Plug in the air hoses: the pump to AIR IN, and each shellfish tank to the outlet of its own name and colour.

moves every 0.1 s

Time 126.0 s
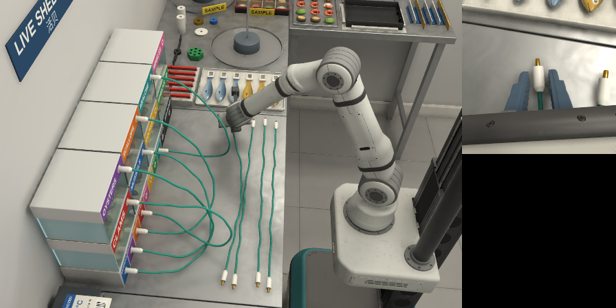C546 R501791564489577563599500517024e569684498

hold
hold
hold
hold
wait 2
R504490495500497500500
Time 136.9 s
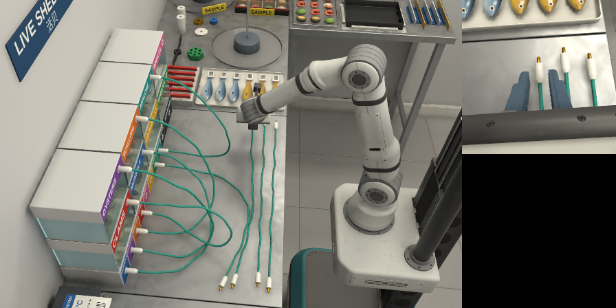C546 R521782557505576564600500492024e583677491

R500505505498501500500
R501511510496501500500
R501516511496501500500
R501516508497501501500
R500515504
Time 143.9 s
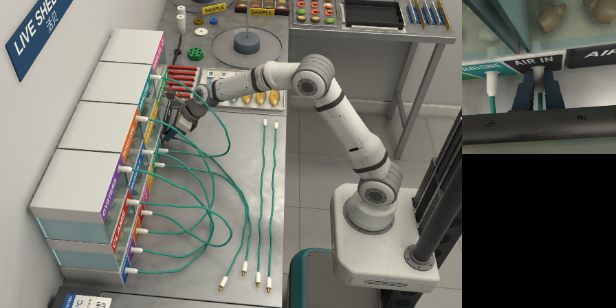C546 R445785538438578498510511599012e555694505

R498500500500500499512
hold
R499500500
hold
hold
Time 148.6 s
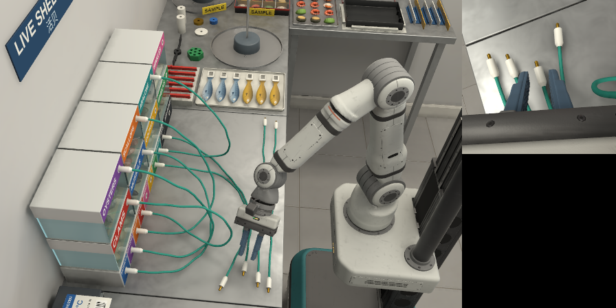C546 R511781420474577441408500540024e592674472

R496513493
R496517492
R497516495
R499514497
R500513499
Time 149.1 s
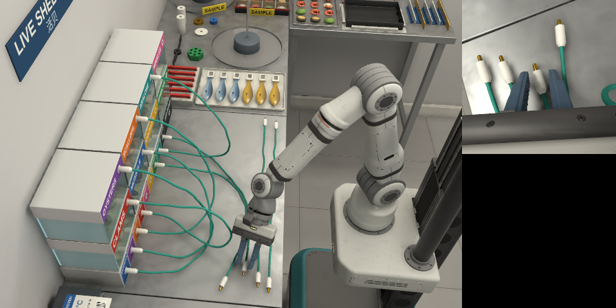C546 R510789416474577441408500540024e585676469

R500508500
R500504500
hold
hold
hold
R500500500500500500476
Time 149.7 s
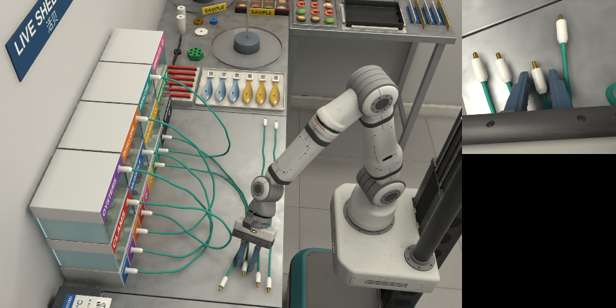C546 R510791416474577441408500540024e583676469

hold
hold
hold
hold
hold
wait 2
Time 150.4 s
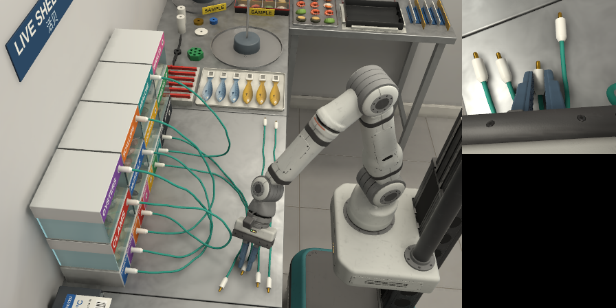C546 R510791416474577441408500540013e583676469

R502489505500501500500
R504478512500503500500
R510475526500506500500
R514480540500509499500
R516487548501510499500
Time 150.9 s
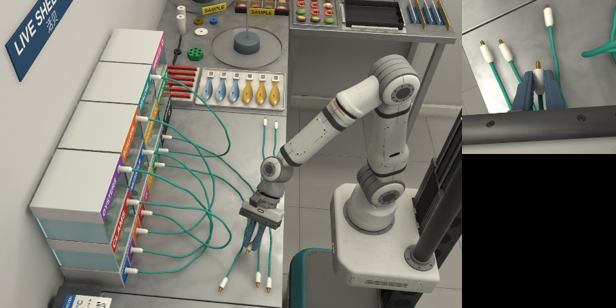C546 R515781430469577444413500549013e596673474

R515492551501510500500
R514495552501510500500
R512496553501509499500
R510497553501509499500
R508498553501508500500
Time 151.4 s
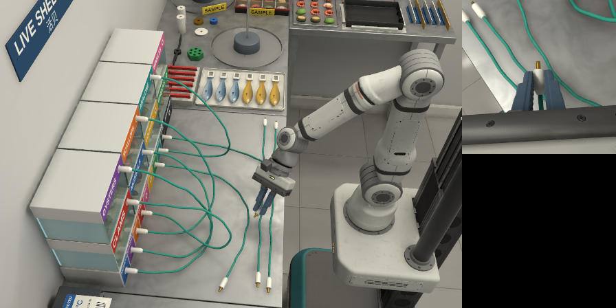C546 R521779458460577450422500563013e612671478

R507498554500508500500
R505498555500508499500
R502498555501508499500
R500497554501508500500
R498497554501508500500
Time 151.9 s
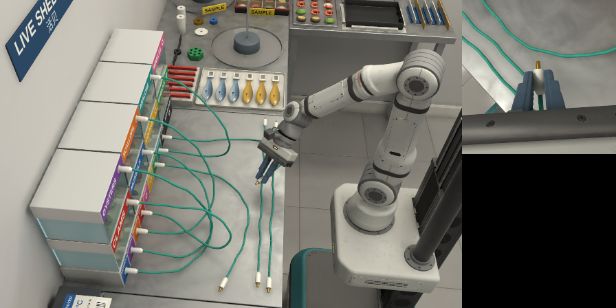C546 R523777487453577457433500574013e613671478

R496497555501508500500
R493498555501508500500
R490497555500509500500
R487498555500509500500
R485498553501509500500
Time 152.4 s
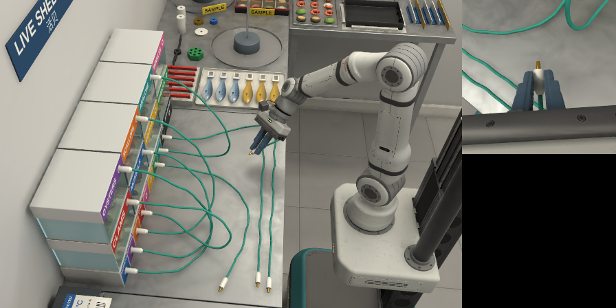C546 R518775516447577465445500583013e604672486

R482498552501509500500
R479499551501510500500
R475500549500511500500
R471500547500511500500
R467502544501512501500
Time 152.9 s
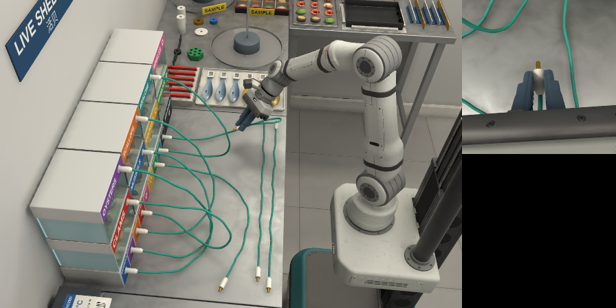C546 R505775542442578475462500592013e592676500

R464504542501513501500
R461505537501514501500
R458507534500514501500
R455509529500515501500
R453512524501516501500
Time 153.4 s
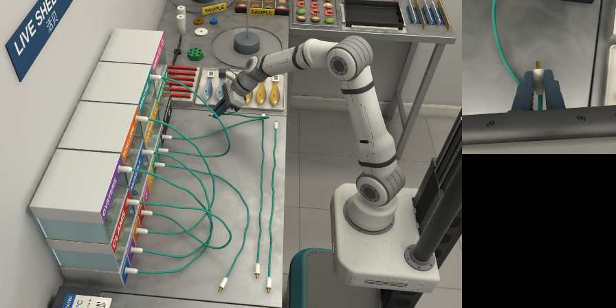C546 R483779561437577492487500599013e578684511

R451514518501516501500
R451514514500515501500
R455514509500512501500
R463511504501509501500
R478506501500505501500
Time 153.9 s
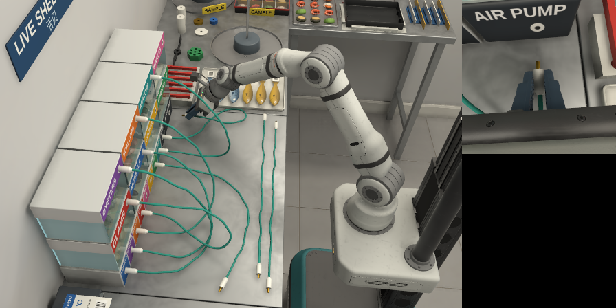C546 R460786567436577506509500600013e563694516

hold
hold
hold
hold
hold
R491497501
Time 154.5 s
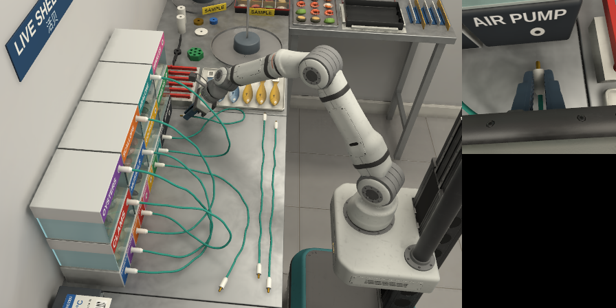C546 R460786567436576506510500600013e561694516

R483495503
R481496503
R484496503
R487497502
R488500501
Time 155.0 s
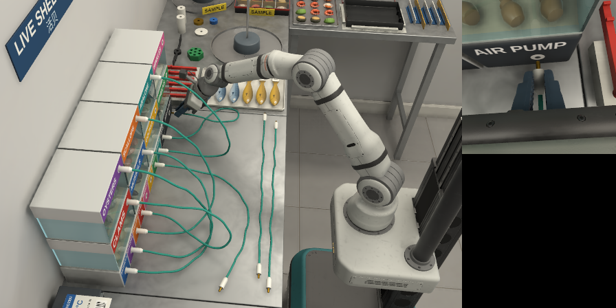C546 R451784568436577506510500600013e557698517

R488500501501500501500
R488499501
R484500501500500503500
R481500502500500504500
R482500501
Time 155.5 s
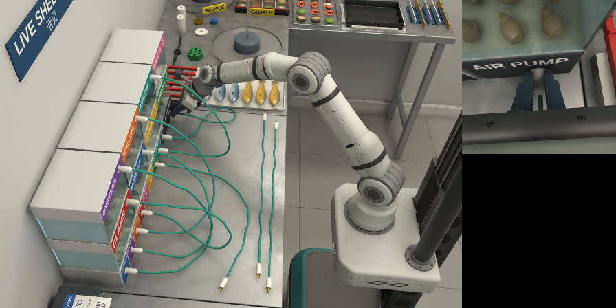C546 R447784569436576506509501600013e554701518

R483500501501501504500
R482500501
R484500501501500504500
R492500501501500502500
R500500500501500501500
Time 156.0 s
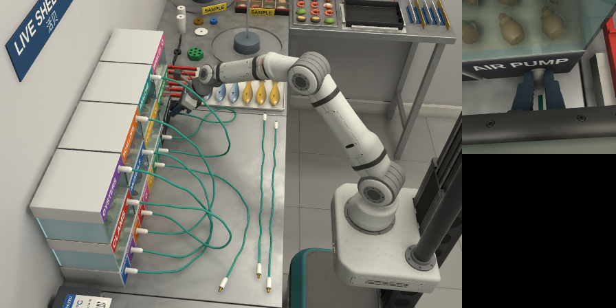C546 R447784569436577506510500599013e554701518

R502500500
R502500500500500500500
hold
hold
R500500500
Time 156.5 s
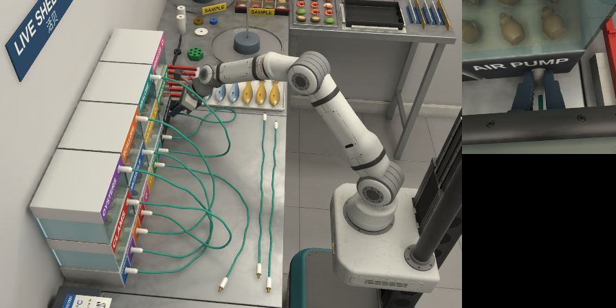C546 R447784569436576507510500599013e554700518

R498500500500500500511
hold
R499500500
hold
hold
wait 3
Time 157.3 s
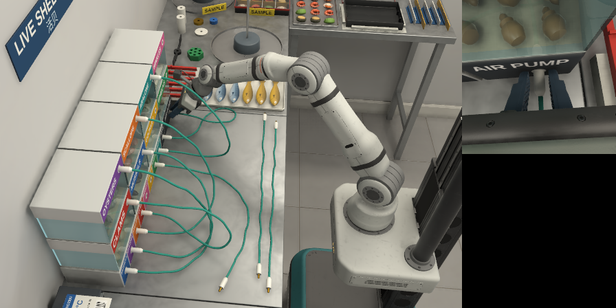C546 R447784569436577507510500599024e554701518

R504490499
R510481499
R521475499500499500500
R531476499500498499500
R543481495499496499500
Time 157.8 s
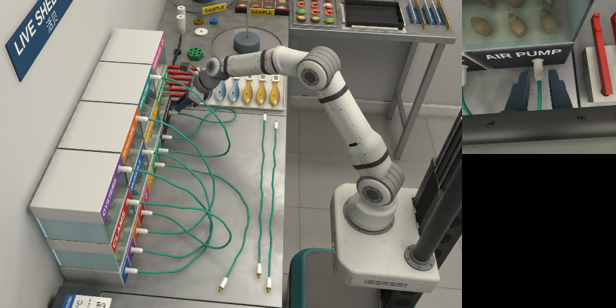C546 R455775568436577506509500600024e562694515

R551488491499494499500
R554494486500494499500
R553497481500493499500
R552499476500492499500
R550501472500492499500
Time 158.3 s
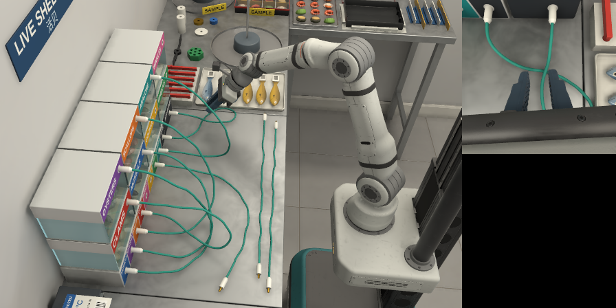C546 R483772560436577498497500600024e581681507

R547501466500492499500
R543501462499491499500
R540501459499491499500
R537501456500491499500
R534500452500490499500
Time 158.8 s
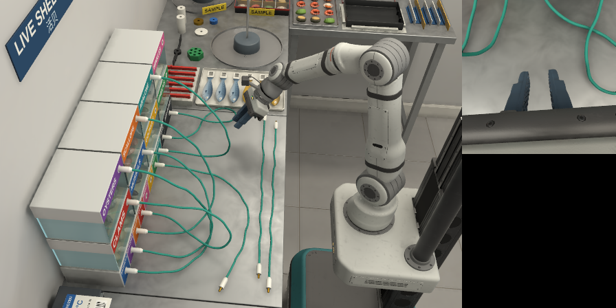C546 R506772539438577489482500598024e597674493

R530499450500490499500
R526499448500491499500
R523499446500491499500
R520499445499490500500
R517498445499490500500
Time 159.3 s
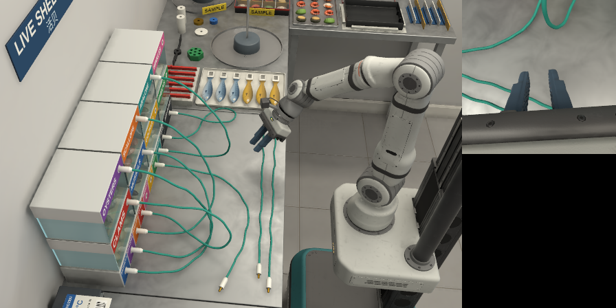C546 R520772511441578479465499594024e613671478

R513497444500490500500
R511497443500490500500
R508498442500490500500
R505498442500491500500
R501497442499490500500
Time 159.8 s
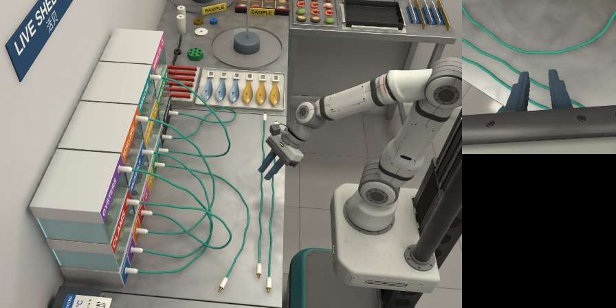C546 R525771481445578470450498586024e629673472

R499496442499490500500
R496497441499490500500
R494498441499490500500
R490498442499490501500
R487498442499490501500
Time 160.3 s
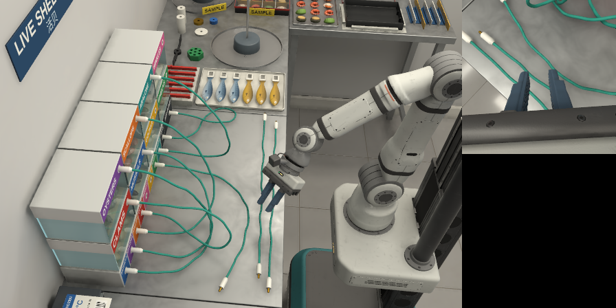C546 R523770450452578460435499576024e628673479

R484500443499489500500
R480502444499489500500
R476504446499489501500
R473506449499488501500
R468510454499488500500
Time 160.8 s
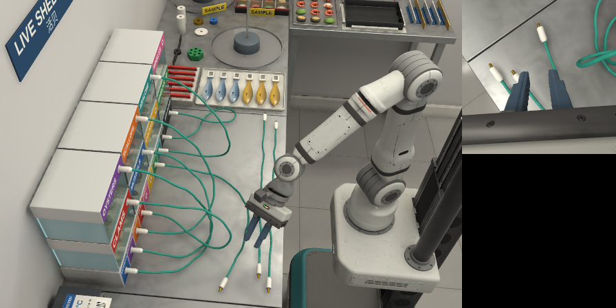C546 R513771421461577451421499561024e606672476

R463516461498488500500
R465522472498490500500
R471524483499492500500
R482515492
hold
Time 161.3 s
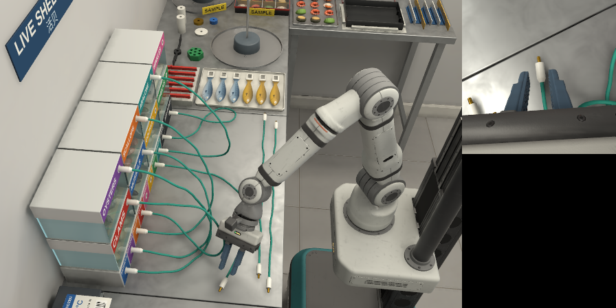C546 R498781408470577444412500548024e582677467

hold
R500500500
hold
hold
hold
hold
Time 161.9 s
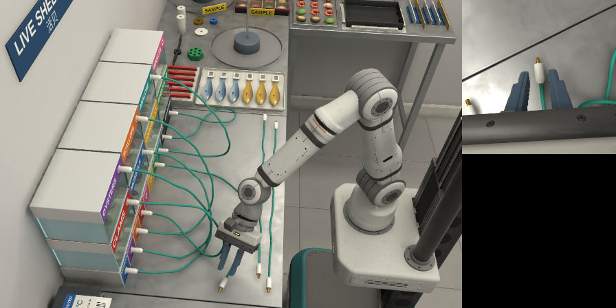C546 R497781408469577444412500548024e582677466

R498505496
R496511491
R495516490
R496517493
R498515497
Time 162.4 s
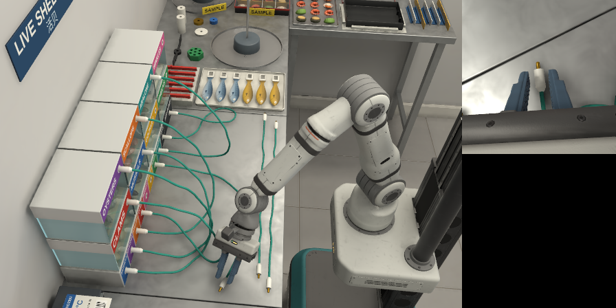C546 R496787405469577444412500548024e577679463

R500513499
R500508500
R500504500
hold
hold
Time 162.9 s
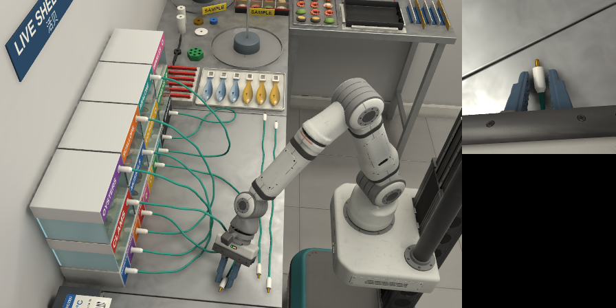C546 R495791405469577444412500548024e574681462

hold
R500500500500500500476
hold
hold
hold
hold
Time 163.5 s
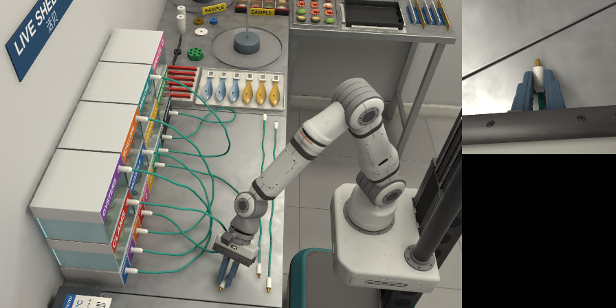C546 R495791405469576444412500548013e574681462

hold
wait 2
R503488497
R507474495501501500500
R514462501501504501500
R520458512501507501500
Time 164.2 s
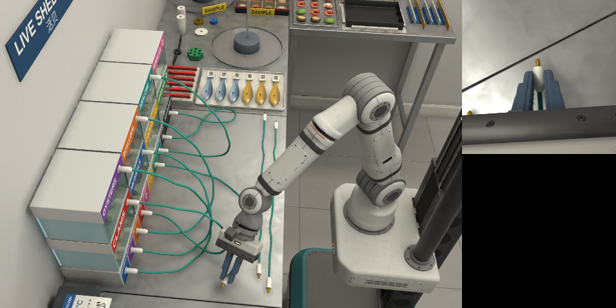C546 R498782404467577445414499550013e583677465

R522460526501508501500
R520465536500508501500
R517471543500509500500
R515474547501509500500
R513476549501509500500
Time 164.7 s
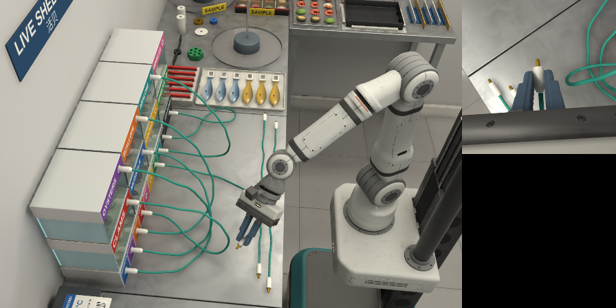C546 R509763423458577452423498563013e609671477

R511478551501509500500
R509480553501509500500
R508481553501509500500
R506482554500509500500
R505483554500509500500
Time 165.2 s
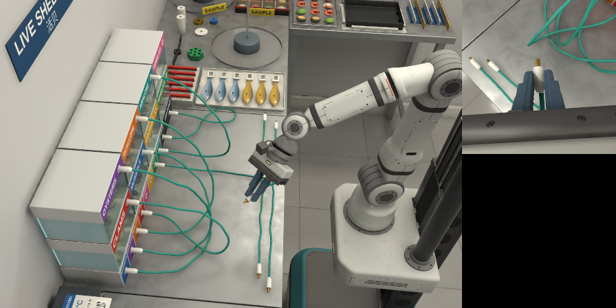C546 R514752451450576459434497575013e629673479

R504484555501509500500
R503484555501509500500
R501485556500509500500
R499487556500509500500
R498488556501509500500
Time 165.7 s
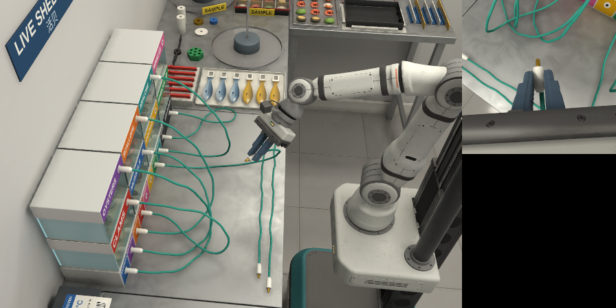C546 R516744480444576468447497585013e633674471

R497488557501509500500
R495489557500510500500
R493490557500510500500
R492491557500510500500
R490493557500510500500
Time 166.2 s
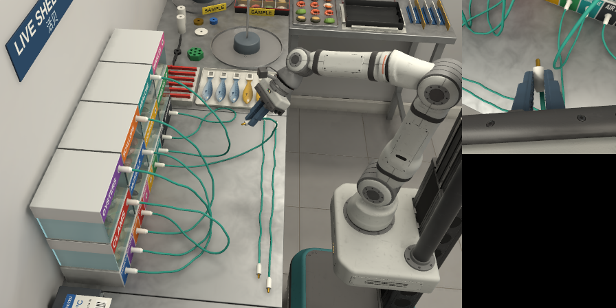C546 R513738510439576478463497593013e623672471

R487495557500510500500
R484495557500510500500
R482497556500510500500
R479499554500510500500
R475501552500511501500
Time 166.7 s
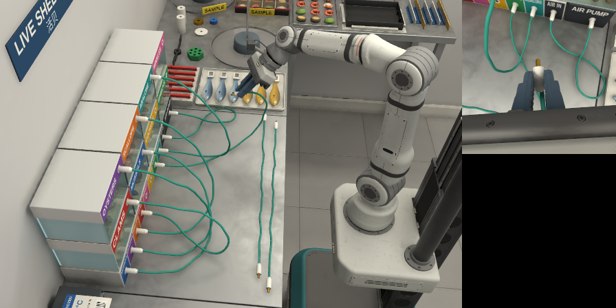C546 R505736540436576489480498598013e607672484

R472503550500511501500
R468506546500511500500
R463509542500510500500
R458512535500510500500
R454514529499509500500
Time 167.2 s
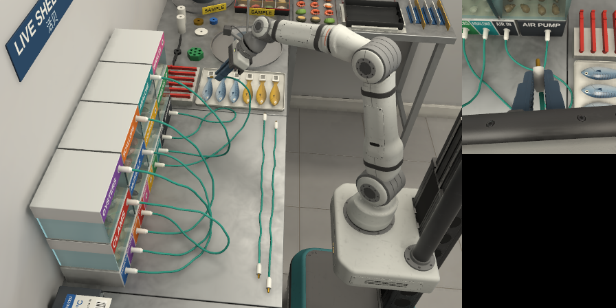C546 R487739564436577501500499600013e590677500

R451516521499508501500
R450517515500506501500
R453514508500504500500
R459511504500503500500
R476506501
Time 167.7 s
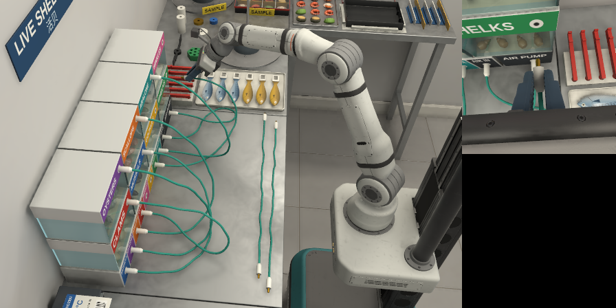C546 R462747571437577506510500600013e571687511

R492502499
hold
hold
hold
hold
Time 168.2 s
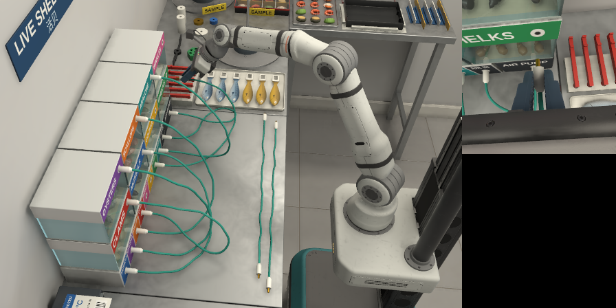C546 R460748571436577507510500599013e570688511

R492497502
R483495503
R481497503
R485497502
R488498501
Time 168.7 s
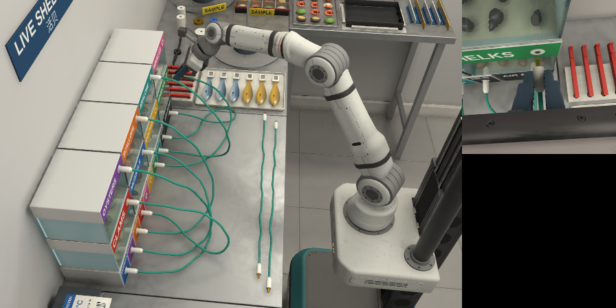C546 R453746572436577506510500599013e565691514

R489499501500500501500
R489500501
R487499501500500502500
R483500501501500503500
R481500501501500504500
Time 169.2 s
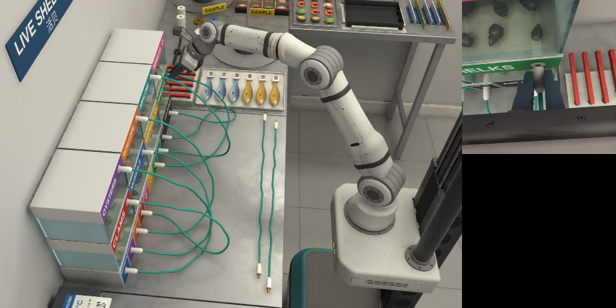C546 R449746573436577506510500599013e561695515

R480500501501500505500
R482501501
hold
R485501501
R494501500500500502500
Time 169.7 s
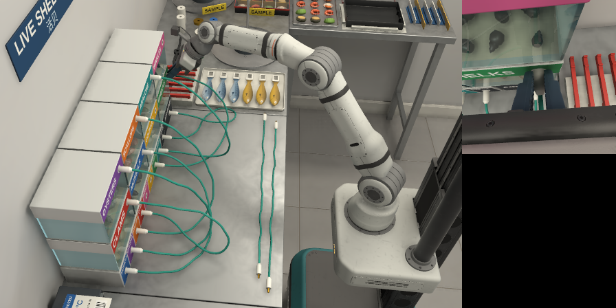C546 R448746573435576506510500600013e560696516

R502501499500500500500
R504500499
R504500499500500499500
hold
hold
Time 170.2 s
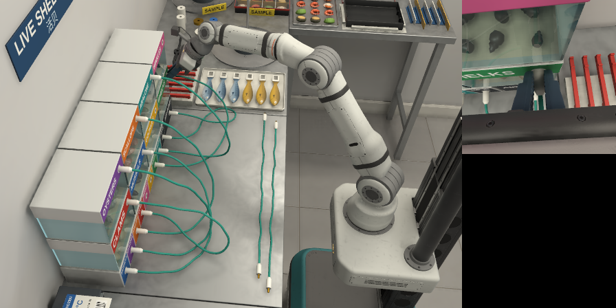C546 R448746573435576507510500600013e561694515

R501500499
R499500499500500499511
hold
hold
hold
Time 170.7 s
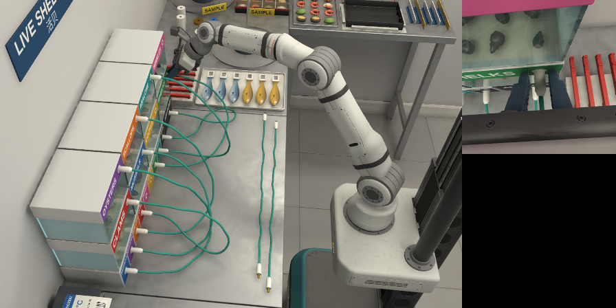C546 R448746573436577507510500600024e560695515

hold
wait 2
R504491500
R510482499
R521477493500498500500
R531478485500495500500
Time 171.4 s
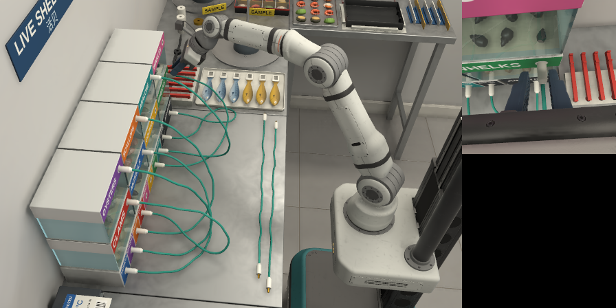C546 R454739571436577505508500600024e564691514

R539481478500492500500
R544485473500490500500
R546489469499489500500
R547491466499487499500
R546494464500486499500
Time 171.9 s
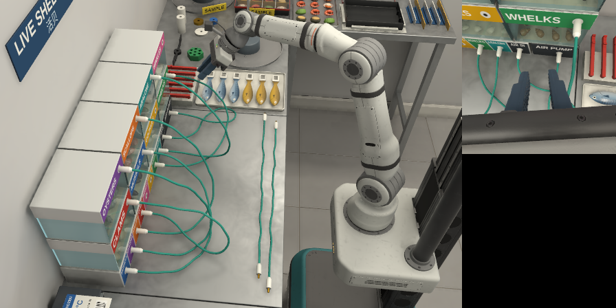C546 R478732555436576492488500599024e584679502

R544497463500485499500
R542500460499484499500
R540503458499483499500
R538506455500482499500
R536508453500482499500
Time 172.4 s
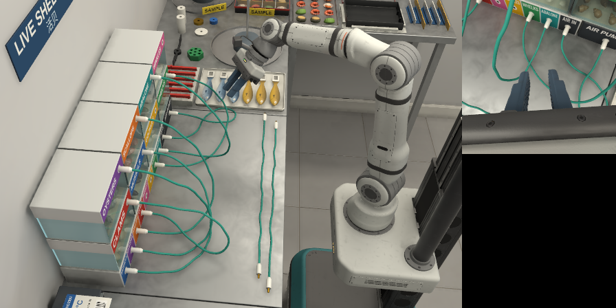C546 R499733532441576474459500591024e601673489

R533510451499481499500
R529513450499481499500
R525516449499481499500
R522517447500481499500
R518519447500481499500
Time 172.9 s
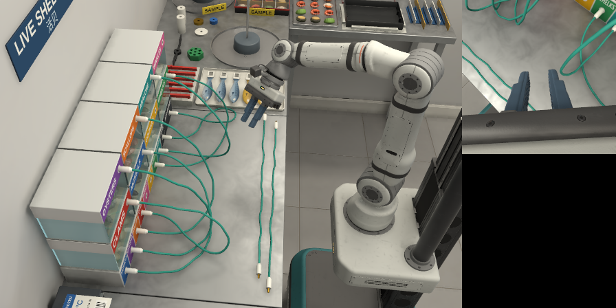C546 R513741505454577455431500572024e612671479

R515520447500482499500
R512521447500483499500
R510522447500484500500
R507523448499484500500
R505523448499485500500
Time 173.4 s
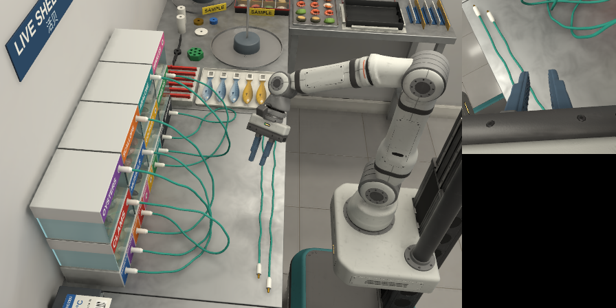C546 R519753476470577444412500548024e615671477

R504523448500486500500
R504523448500486500500
R502524448500487500500
R501524448500488500500
R501524448499489500500
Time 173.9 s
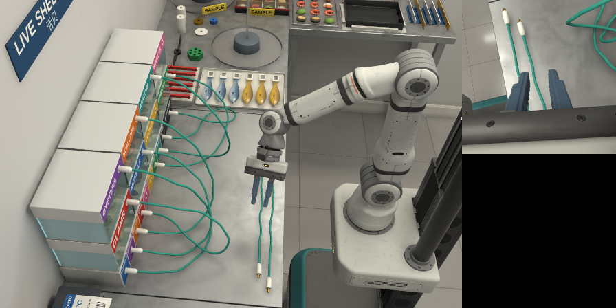C546 R521766448484577438403500525024e609671478

R500524448499489500500
R499524449500490500500
R500525450500491500500
R500524456499493501500
R499522464499495501500
